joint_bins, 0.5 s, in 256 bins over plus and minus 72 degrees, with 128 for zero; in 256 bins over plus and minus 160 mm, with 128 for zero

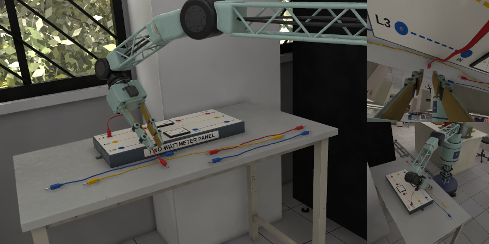R joints 62 79 36 10 107 13, 491 -733 82, -17 67 -72, -97 -25 0, 30. Torso joints 221. Camera 895 408 521, -40 -87 -30, -89 44 -9

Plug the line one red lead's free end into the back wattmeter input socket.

129 116 157 130 100 124 43 128
